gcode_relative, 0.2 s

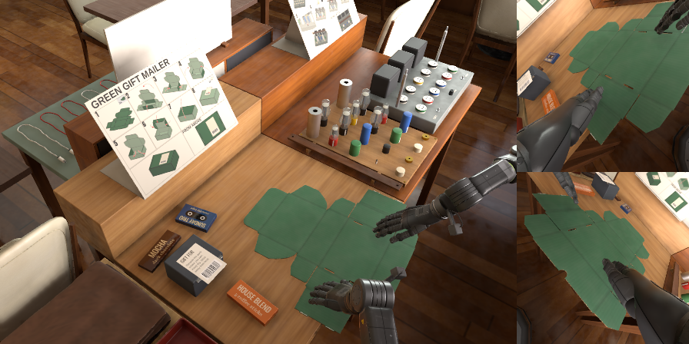R 415 -111 810, -13 -2 -99, 92 38 -13, 30, tips 56 104 74, 27 143 97, 4 153 102, -18 144 97, -39 121 88. L 447 212 819, -24 0 -97, -93 29 22, 29, tips 56 -104 74, 27 -143 97, 4 -153 102, -17 -145 97, -40 -123 85. Base. Camera 307 773 1858, 43 -56 -70, -79 -61 0

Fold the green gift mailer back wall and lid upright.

T1 G91 G1 X12.7 Y41.7 Z-22.1 A5.2 B-10.9 C3.8 S29.2
T2 G91 G1 X50.1 Y15.9 Z-16.9 A-4.2 B-7.9 C-5.2 S29.1
